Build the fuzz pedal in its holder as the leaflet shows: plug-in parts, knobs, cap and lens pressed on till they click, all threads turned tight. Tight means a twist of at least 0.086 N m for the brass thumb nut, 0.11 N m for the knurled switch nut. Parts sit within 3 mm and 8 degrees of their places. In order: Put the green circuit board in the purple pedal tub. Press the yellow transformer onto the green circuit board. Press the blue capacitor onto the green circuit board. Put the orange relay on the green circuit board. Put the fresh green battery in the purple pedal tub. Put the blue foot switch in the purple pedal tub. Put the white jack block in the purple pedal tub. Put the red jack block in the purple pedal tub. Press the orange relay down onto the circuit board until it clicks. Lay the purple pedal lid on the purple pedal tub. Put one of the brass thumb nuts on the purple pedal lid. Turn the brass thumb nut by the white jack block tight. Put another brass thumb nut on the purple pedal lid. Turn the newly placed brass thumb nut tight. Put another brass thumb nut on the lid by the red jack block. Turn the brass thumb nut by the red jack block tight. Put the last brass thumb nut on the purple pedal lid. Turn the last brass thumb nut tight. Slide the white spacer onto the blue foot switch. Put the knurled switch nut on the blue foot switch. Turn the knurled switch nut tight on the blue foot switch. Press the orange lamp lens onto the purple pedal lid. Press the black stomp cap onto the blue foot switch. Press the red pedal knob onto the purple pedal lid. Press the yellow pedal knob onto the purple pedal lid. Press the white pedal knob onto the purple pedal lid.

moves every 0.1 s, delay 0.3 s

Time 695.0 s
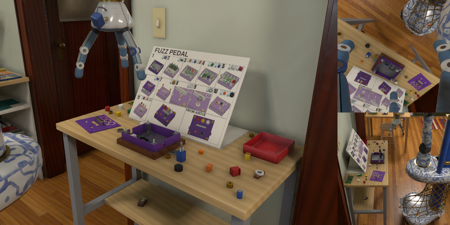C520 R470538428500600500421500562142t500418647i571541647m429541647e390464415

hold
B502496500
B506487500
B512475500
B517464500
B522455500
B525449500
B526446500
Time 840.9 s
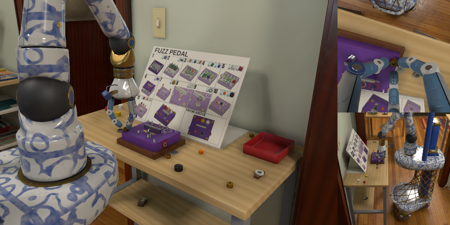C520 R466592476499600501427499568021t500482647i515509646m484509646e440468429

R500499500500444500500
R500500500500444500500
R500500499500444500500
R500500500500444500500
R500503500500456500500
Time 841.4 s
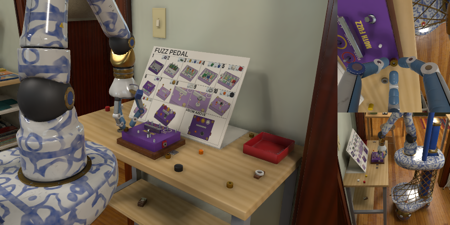C520 R466592477499600500405500469021t500482647i515509646m484509646e442468428

R500509500500479500500
R500509500
R500504499
hold
hold
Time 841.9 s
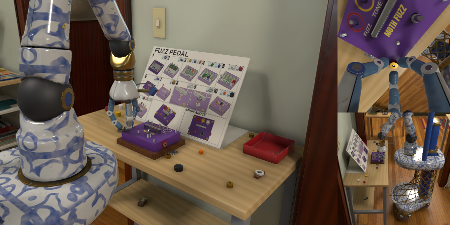C520 R466594477499600500440499420021t500482647i515509646m484509646e444468430

hold
Rt500505500i496498500m504498500
hold
Rt500505500i496498500m504498500
Rt500501500i499499500
R500500500t500505497i495497497m505497497
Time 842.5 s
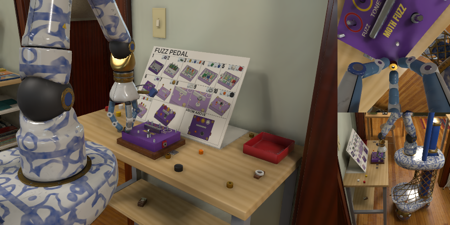C520 R466595476499600500439500421015t500485647i513508646m486508646e444468430

Rt500509495i490494494m510494494
Rt500511494i487493492m513492492
hold
R500500500500512500500i488493493e495500502
R500500500500535500500
R500499500500550500500t500511495m513492492
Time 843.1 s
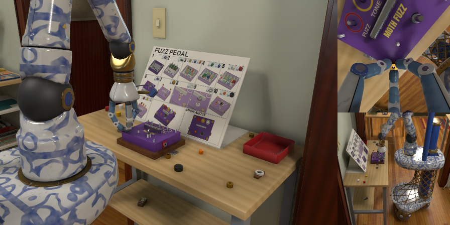C520 R466595476499600500439500421010t500487646i510506645m489507646e444468430

R500499500500555500500t500511494i486494492
R500500500500556500500m512490492
R500499500500557500500
R500499500500556500500i485495492
R500500500500556500500e491501505
